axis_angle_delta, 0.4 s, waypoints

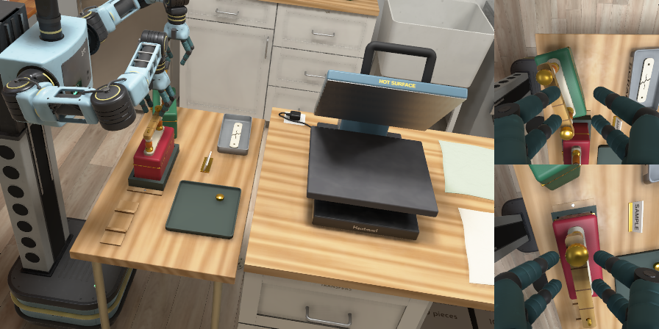R 357 7 215, 0 0 -100, 99 -16 0, 36, tips 18 -26 131, 19 26 131, -19 26 131, -19 -26 131. L 361 268 261, 0 0 -100, 100 -1 0, 35, tips 18 26 131, 19 -25 131, -19 -25 131, -19 25 131. Base. Camera 736 -1334 1090, -4 79 -61, 99 12 9

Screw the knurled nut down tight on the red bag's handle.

right position: 1.7 0.6 -0.3; rotation: 0.00 0.00 1.00 56.5; gripper: 3.7; thumb: 0.0 0.0 0.0; index: 0.0 0.1 0.0; middle: 0.0 0.0 0.0; ring: 0.0 0.0 0.0
left position: 0.0 0.0 0.0; thumb: 0.0 -0.1 0.0; index: 0.0 0.0 0.0; middle: 0.0 0.0 0.0; ring: 0.0 0.0 0.0
base: 0.0 0.0 0.0
